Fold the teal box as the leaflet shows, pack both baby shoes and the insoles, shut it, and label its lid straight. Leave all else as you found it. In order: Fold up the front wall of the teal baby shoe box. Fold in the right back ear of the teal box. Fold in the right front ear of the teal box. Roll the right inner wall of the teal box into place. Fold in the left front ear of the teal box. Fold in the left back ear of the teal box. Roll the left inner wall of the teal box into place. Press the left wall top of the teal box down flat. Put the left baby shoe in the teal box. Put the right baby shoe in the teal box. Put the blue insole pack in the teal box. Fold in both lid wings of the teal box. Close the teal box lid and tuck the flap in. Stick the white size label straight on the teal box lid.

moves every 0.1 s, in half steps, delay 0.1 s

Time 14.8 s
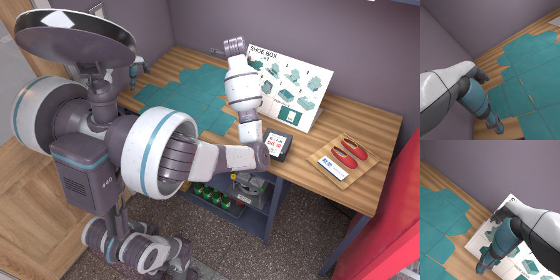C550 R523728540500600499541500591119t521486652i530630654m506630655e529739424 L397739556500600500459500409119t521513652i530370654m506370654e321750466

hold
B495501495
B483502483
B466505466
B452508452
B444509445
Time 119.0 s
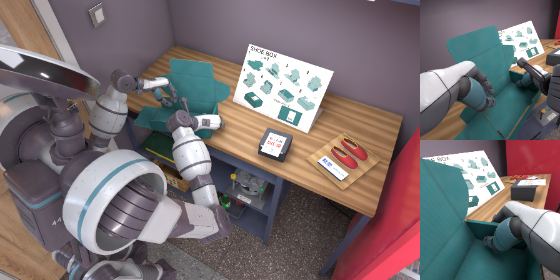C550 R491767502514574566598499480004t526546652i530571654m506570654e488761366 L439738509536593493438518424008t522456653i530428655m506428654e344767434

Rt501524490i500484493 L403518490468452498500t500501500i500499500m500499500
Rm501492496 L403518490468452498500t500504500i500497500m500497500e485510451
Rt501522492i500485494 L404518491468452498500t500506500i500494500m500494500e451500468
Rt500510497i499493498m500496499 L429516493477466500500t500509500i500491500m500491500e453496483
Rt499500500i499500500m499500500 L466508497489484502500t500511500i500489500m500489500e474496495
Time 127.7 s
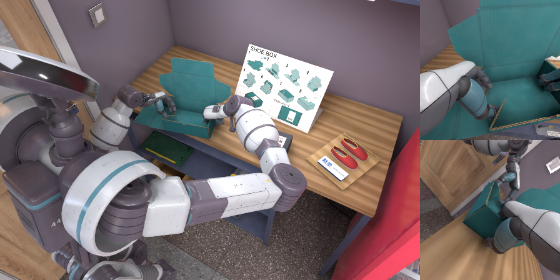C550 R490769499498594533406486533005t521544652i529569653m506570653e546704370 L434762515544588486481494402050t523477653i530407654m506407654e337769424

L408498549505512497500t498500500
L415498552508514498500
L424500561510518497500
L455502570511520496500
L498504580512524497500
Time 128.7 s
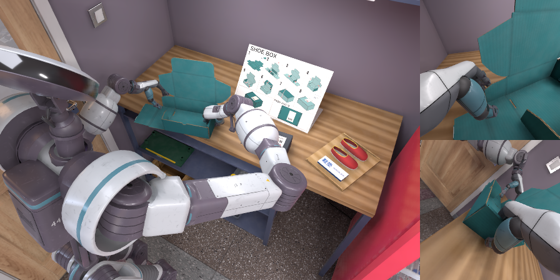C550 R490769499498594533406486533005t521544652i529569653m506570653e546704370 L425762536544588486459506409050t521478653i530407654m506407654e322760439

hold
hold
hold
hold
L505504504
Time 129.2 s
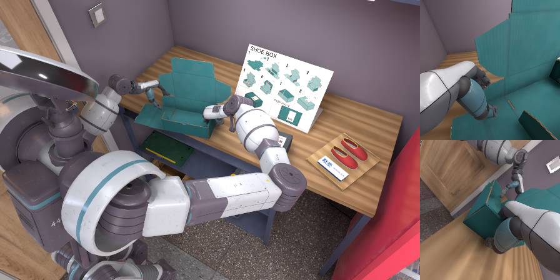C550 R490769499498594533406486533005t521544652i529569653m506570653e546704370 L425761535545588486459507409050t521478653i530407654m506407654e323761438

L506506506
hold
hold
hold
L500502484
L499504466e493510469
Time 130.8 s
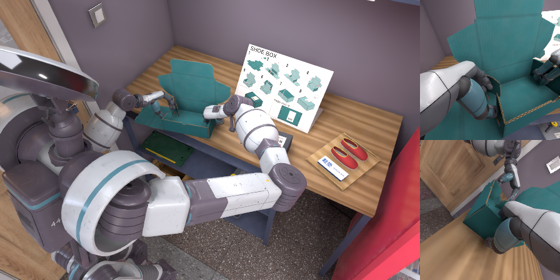C550 R490769499498594533406486533005t521544652i529569653m506570653e546704370 L436762516549587495463515408049t521478653i530409654m506407654e328768420

L558504503520490491500i500498500
L551504516518490492500e537512476
L535504516t501500500e518504494
L516504511503498498500i500499500e504500502
Lm501497501
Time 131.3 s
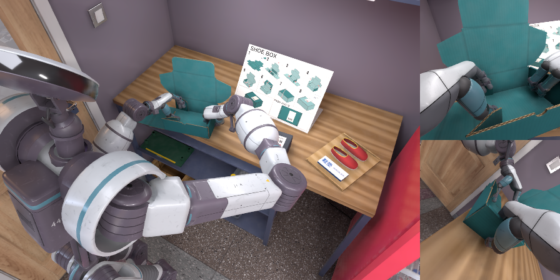C550 R490769499498594533406486533004t521544652i529568652m506570653e546704370 L448762516554583511472530409049t521477653i530407655m506409654e337772412

L494504501
L461500497493504504500
L423494495485508506500i500499500m500497500
L396486501485508506500t500501500
L393480507t500502500i500498500m499498500
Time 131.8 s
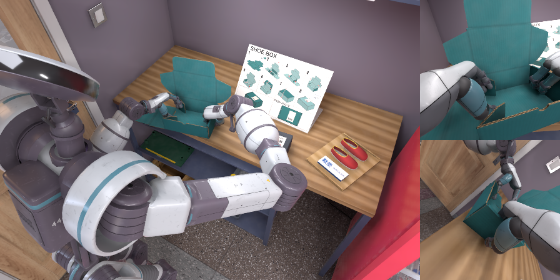C550 R490769499498594533406486533004t521544652i529568652m506570653e546704370 L441761516553585507470526408050t522477653i530407655m506406655e330770414

L397472510502494496500t500503500i500497500m499498500
L402466507513486487500t500502500i500498500m500499500
L403466501522480482500t500505500i500496500m500497500
L405462500526476480500t500502500i500499500m500499500
L408462501527472479500t500505500i500496500m500496500
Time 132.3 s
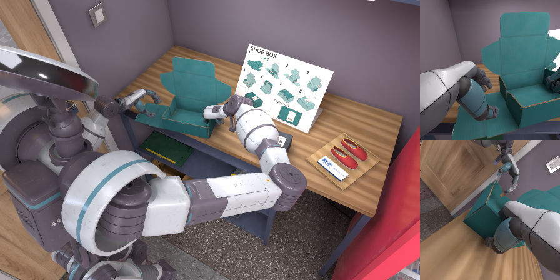C550 R490769499498594533406487533004t521544652i529568652m506570653e546704370 L415753517557581514477532408056t521480653i530404655m506403655e311764405

L410466502527472479500t500501500i500499500m500499500
L419482501525476483500t500504500i500496500m500496500
L431496501520482486500t500501500i500499500m500499500e489486423
L446516504513488490500t500504500i500496500m500496500e477482446
L458530504t500501500i500499500m500499500
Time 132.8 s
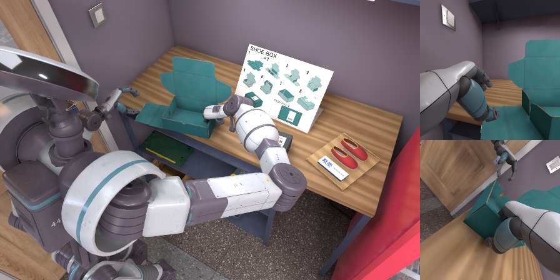C550 R490769499498594533406487533004t521544652i529568652m506570653e546704370 L394745518563565542502553415065t521485653i530400655m506399655e308763379

L469538502503496498500t500504500i500496500m500496500
L473544502t500501500i500499500m500499500
L473546502t500504500i500496500m500496500
L476544503t500507500i500493500m500494500
L483530503t500510500i500490500m500491500
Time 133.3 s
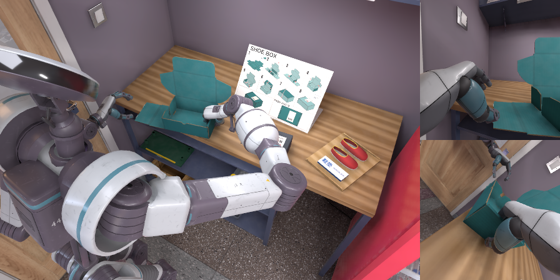C550 R490769499498594533406487533004t521544652i529568652m506570653e546704370 L385754518564562546506556417071t521488653i530396655m506396655e301758372

Lt500511500i500489500m500489500
Lt500509500i500491500m500491500
hold
hold
L501532513498502501500t500502500i499498500m500498500
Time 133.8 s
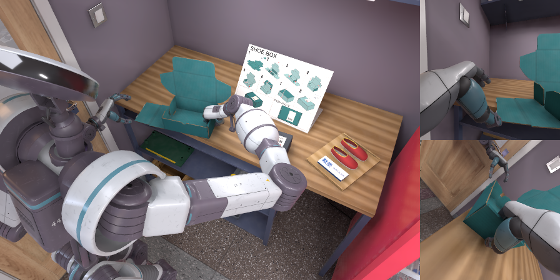C550 R490769500498594533406487533004t521544652i529568652m506570653e546704370 L382757518564562546506556417099t521501653i530382655m506383655e299756372

L502560527
L506574538500504500500t500505500i500496500m500495500
L516566544
L539544547500502500500
L554514549498500501500
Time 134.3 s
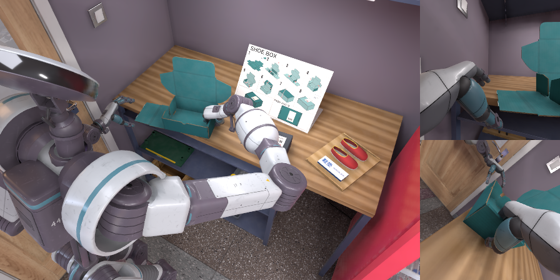C550 R490769500498594533406487533004t521544652i529568652m506570653e546704370 L384769524565562545504556417108t521507653i530378655m505378655e296756379

L540472537492492502500
L517442520485484506500
L504424507481478507500t501500500e608544494
L506422503477474509500e583532519
L515426503475472508500e562524542
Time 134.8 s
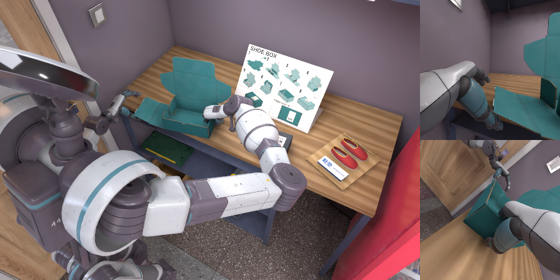C550 R490769499498594533406487533004t521544652i529568652m506570653e546704370 L391762531559567545510549413110t521508653i530377655m505377655e317767383

L526428501475472508500t501499500e551520567
L540434497475474508500e540514588
L548440495475474508500e531508605
L557450490474474506500e541504608
L565462488475476505500e548502606
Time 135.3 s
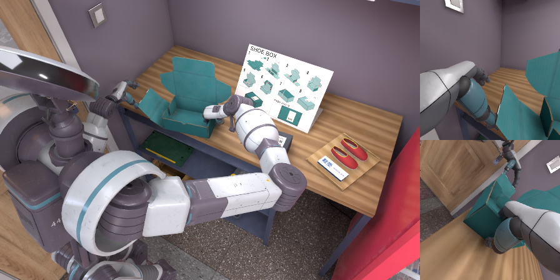C550 R490769500498594533406487533004t521544652i529568652m506570653e546704370 L397745530545579541529531409109t521507653i530377655m506377655e329771399

L571472483478480506500t502501501e553498599
L573482482480484505500e568500581
L575492481481488504500e571498565
L573500482483492503500e546492563
L549502489489496502500e517490548
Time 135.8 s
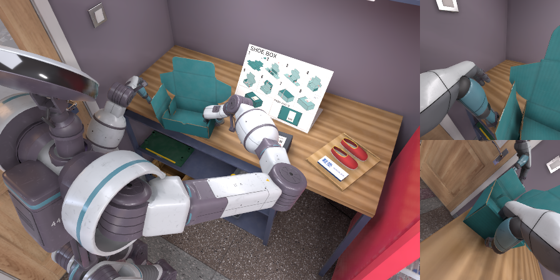C550 R490769500498594533406487533004t521544652i529568652m506570653e546704370 L413738524536587533543516411109t522507654i530377655m506377655e345771420

L521502499496498500500e503494524
Lt501501499
L502502503
hold
L502504503t500501499
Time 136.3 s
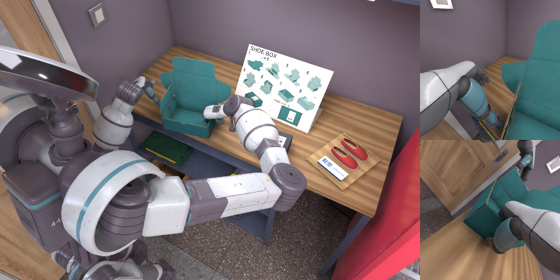C550 R490769500498594533406487533004t521544652i529568652m506570653e546704370 L419738523535589531545513412109t522507653i530377655m506377655e347770426

L508498502498500501500
L522488498495498503500
L536486498490494503500t500499500i500501500m500501500
L545500497485492506500
L541516495479492501500t501497501i500503500m500503500
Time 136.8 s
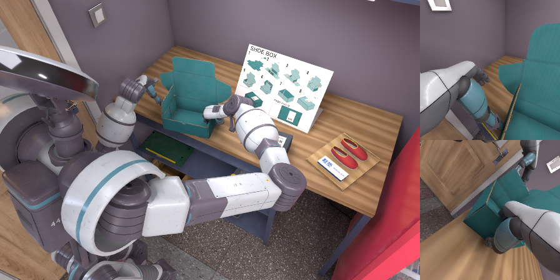C550 R490769500498594533406487533004t521544652i529568652m506570653e546704370 L423736522534590528546511412108t521506653i530377655m506377655e353770429

L528524497475490489500t502495501i500501500m500501500
L517528497472490480500t502489501i500506501m500503500
L511530498472490477500t502481501i499511502m500506500e538502489
L513534499472490477500t502481501i499513502m500507500e514500501
L514536501472492480500t502477499i499516500m500510500e499498510
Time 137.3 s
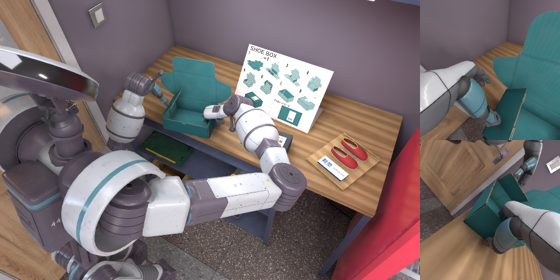C550 R490769499498594533406487533004t521544652i529568652m506570653e546704370 L429741519541590512552488416091t520494654i530384656m506381655e367770429

L519538501472494480500t502486499i500511499m500508500e495496512
L524540502473498481500t500516499i501494498m500501500e493496511
L529542502480498489500t500518500i501487499m500501500e485496514
L534540503493498500500i500492499m500501500e472496519
L533534501506496510500t500505499i500503499m500504500e453494527
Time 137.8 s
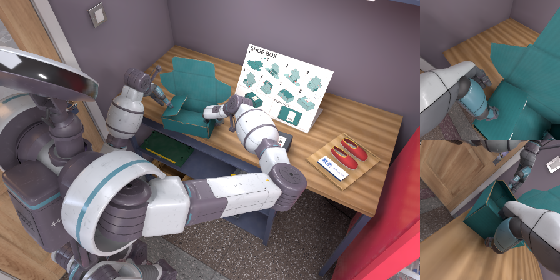C550 R490769500498594533406487533004t521544652i529568652m506570653e546704370 L434749518555583494551460424077t521487654i530391655m506389655e366769432

L523522503520492518500t500502499i500505500m500502500e449492528
L516512504527492521500t500497500i500499500m500502500e460492519
L513510502528492523500i500501500m500502500
L513514499520492523500t500494500i500504500m500505500
L513516499513492522500t500495500
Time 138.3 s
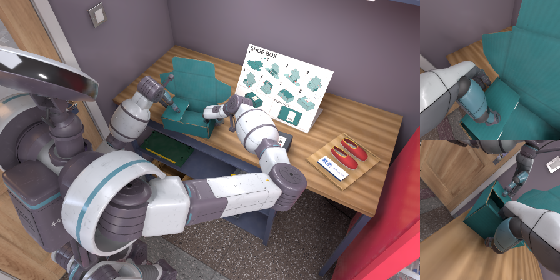C550 R490769500498594533406487533004t521544652i529568652m506570653e546704370 L439754518543590510560480423080t521492653i530391655m506393655e356767437

L513518499510494522500t500495500i500505500m500505500
L512518497509494523500t500495500i500505500m500505500
L510520497508494521500t500495500i500505500m500505500e522504494
L506520499505496516500t500496500i500499500m500505500e526508480
L504526500503498510500t500493500i500499500m500505500e514510476
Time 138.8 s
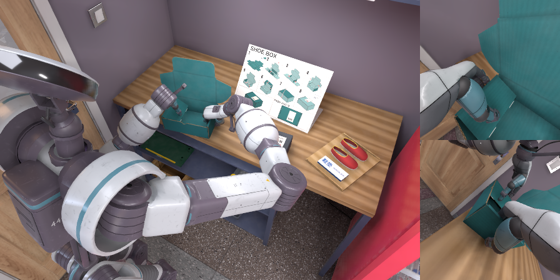C550 R490769500498594533406487533004t521544652i529568652m506570653e546704370 L441757517525595521566499425068t522487653i530397655m506400655e359766440

L501524502504500507500t499500500i500501500m500501500
L498524504504502502500t500496500i500506500m500501499
L496522505
L493520504503504498500t499495500i500506500m500502500
L494518506502506496500t499495500i500505500m500502500
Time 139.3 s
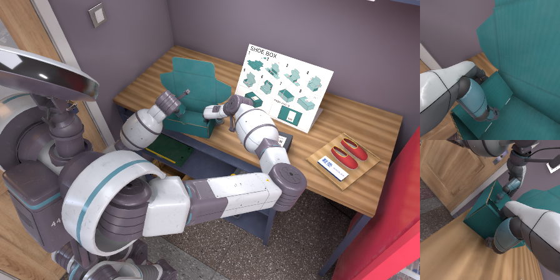C550 R490769500498594533406487533004t521544652i529568652m506570653e546704370 L440762517520595524566505425061t522483653i530399655m506404654e359768436

L494516506503504494500t499494500i500505500m500503500
L492514507505498492500t500493499i500506499m500504499
L493512504506490490500t500492499i500506499m500504500
L492508502505478485500t500491499i500507499m500504500
L492506502506470483500t500491499i500506500m500504500
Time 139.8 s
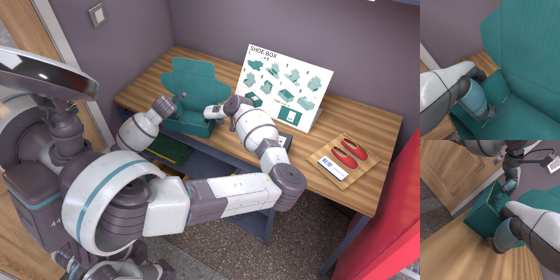C550 R490769500498594533406487533004t521544652i529568652m506570653e546704370 L439765518525593528567504426049t522477653i530406654m506409654e355769432

L490504503506466483500t500490499i500506500m500505500e526510469
L491504505510470482500t500490498i500505499m500505499
L493502504516478484500t500489498i500506499m500506499
L493502504521486485500t501489498i500506499m500505499
L495500503528492488500t501490499i500505500m500505500
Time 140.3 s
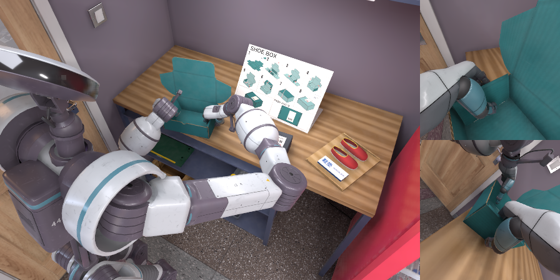C550 R490769500498594533406487533004t521544652i529568652m506570653e546704370 L437765519531585542583497444032t522467652i529415653m506416653e359772423

L496500505525498492500t501488498i500505500m500504500
L498500504514500496500t501486497i500505499m500504499
L499498505t501484496i500506499m500505499
L499498505t501483496i500506499m500505500
Lt502483496i500507499m500504500
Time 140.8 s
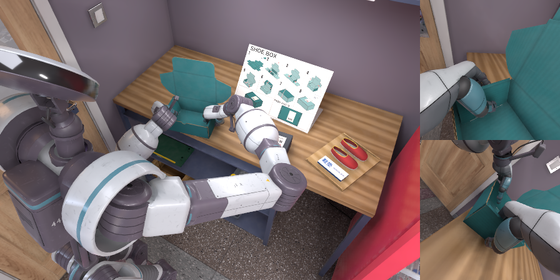C550 R490769500498594533406487533004t521544652i529568652m506570653e546704370 L437764519535576555585499447022t522465652i529421653m506423652e354773417

L496498505t502481495i500509498m500504500
Lt502479494i500510497m500505499
Lt502477494i500510497
Lt502476493i500511497m500505498
Lt502475492m500505498
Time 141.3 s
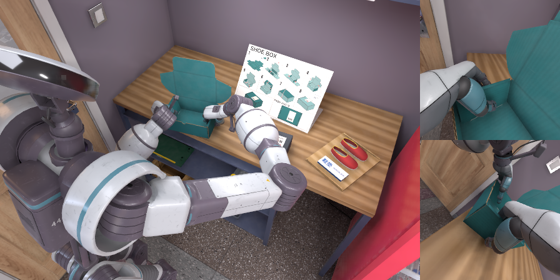C550 R490769500498594533406487533004t521544652i529568652m506570653e546704370 L436763519535576555585499447019t522464653i529423653m506426653e355773418

Lt502475492i500512496m500506498
Lt503473492i500514496m501507498
Lt503474491i500515495m501507497
Lm501508497
Lt504478492i499515495m500508497
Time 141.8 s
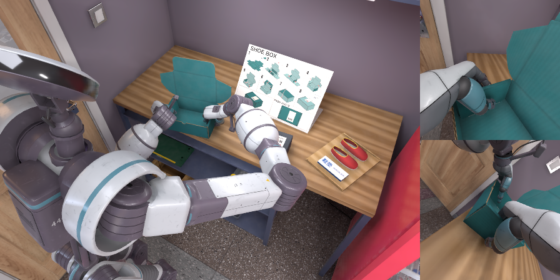C550 R490769500498594533406487533004t521544652i529568652m506570653e546704370 L436763519535576555585499447010t521457652i530425653m506428653e354773418

Lt503483494i499514495m500508497
L501500502
L503494501t504481493i500515495m500508497e496498509
L503490501
hold
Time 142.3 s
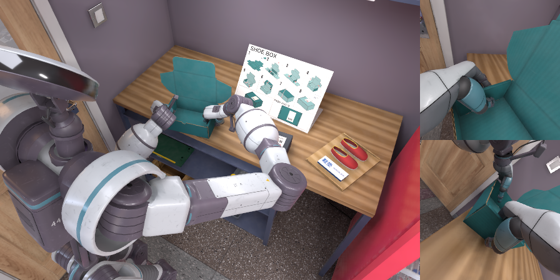C550 R490769500498594533406487533004t521544652i529568652m506569653e546704370 L436763519535576555585500447004t521454651i529427653m506431653e354772418

L501498502t504479493m501509497
hold
L502502503
L502508503
L503512501
L503512501t505479492i500516494m500509495
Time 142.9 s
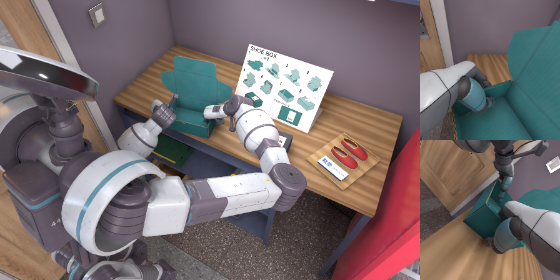C550 R490769500498594533407486533004t521544652i529568652m506569653e546704370 L436762519535576555585500447004t521454652i529427653m506431654e354772419

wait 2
L504502502
Rt503521493i501489496m501495498
Rt501510497i500495498m500498499
Rt500499500i499500500m499500500
Ri500501500m500501500
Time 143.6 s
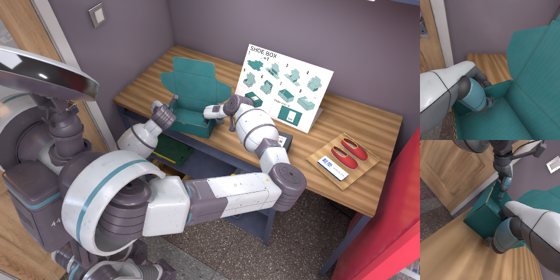C550 R490769500498594533406487533005t522544652i529568652m506569653e546704370 L436763519535576555585500447004t521454652i530427654m505431653e354772418

Rt500499500m500501500
Rt501499500i500502501m500501500
Rt500498500i500503501m500502500
Rt500493500i500509501m500507500
Rt501491501i501514502m500509500
Rt501489502i502518503m500508501
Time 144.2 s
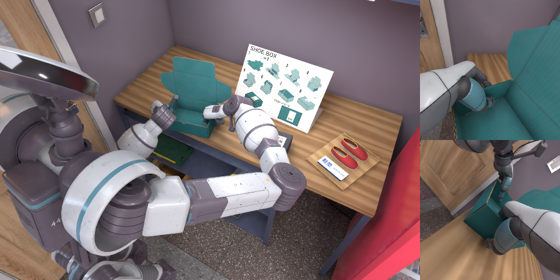C550 R490769500499594533406487533008t521542651i528569651m506573653e546704370 L436763519535576555585500447004t521454652i530427654m505431653e354772418

R502520499t501487503i502519504
R502490499t501486503i502519505 L503506501
R500448500499502498500t502486503i502517504e515468498 L503508501
R501406502500504500500t502490502i501506502e522448498 L503510501t504481493m501509496
R498382501t500502500i500498499e523440500 L502512499t504482493i499515494
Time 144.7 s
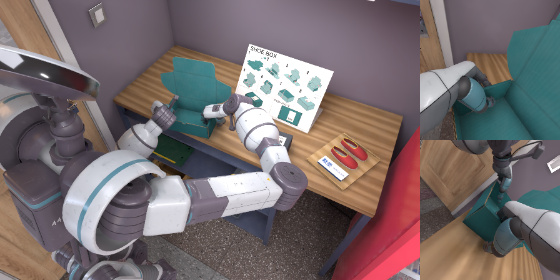C550 R490766499499595532406488533035t522530654i531591656m506581654e547702370 L436764520535576555585500447004t522454652i530428654m505431653e354773418

R488394503495508508500t499509499i499491499m500498500e515454503 Lt504484494i499513495m501508496
R479408512493518516500t499510499i499490499m500497500e508468509 L499512498t504482493i499515494m501509495
R469430523489526525500i499489499m500495500e501484513 Lt502480493i500515494
R462454530487530533500t500505500i500494500m500495500e495498515
R455472531486534536500t500506500i500493500m500495500 Lt502479492i500516494m501510496
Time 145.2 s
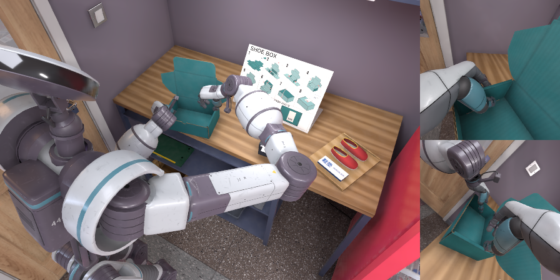C550 R487739502494595529412481545023t521536653i530582655m506578654e550690371 L436764520535575555585500447003t523454652i529428653m506432653e353772418

R455474534486534536500t500504500m500495500
R444482535492526530500t500504500i500494500m500495500
R428492540497514523500t500504500i500494500m500495500
R411508543506494510500t500505500i500494500m500495500e464528554
R401520544515476498500t500505500i500494500m500495500e452532568
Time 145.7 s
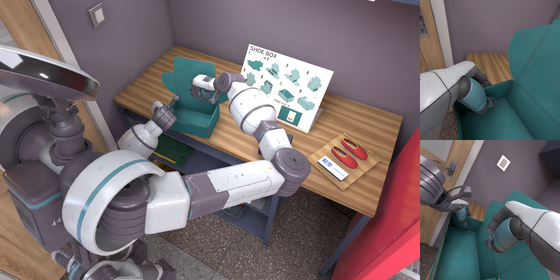C550 R473734510475594524433465565009t521543653i530573655m506570654e547694377 L436764519535576555585500447003t524454652i530429653m506432653e353772418

R398528544520466491500t500505500i500494500m500496500e441538574
R398530544521464488500t500505500i500495500m500497500e435538575
R409542539522464494500t500502500i500498499m500499500e429554560
R424556533522468506500t501509497i500493497m500497498e426574539
R454550520517478509500t502517494i499488495m501494497 Lt500479492i499515494
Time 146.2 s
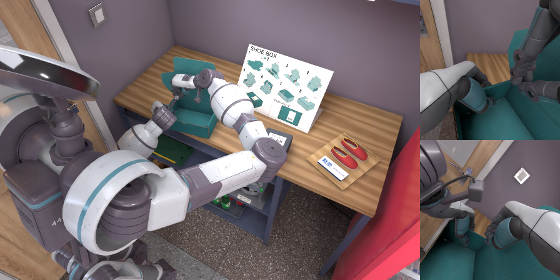C550 R448740522472591531417461540000t522549654i530566655m506565654e532703395 L436764519535576555585500447003t524454652i530429653m506432653e354773418

R482526508t503525489i499482493m501492496
Rt502517494i499487496m501496499
Rt501508497i499493497m500499500
Rt500500499i499498499m500502501
Rt500499499i500500499
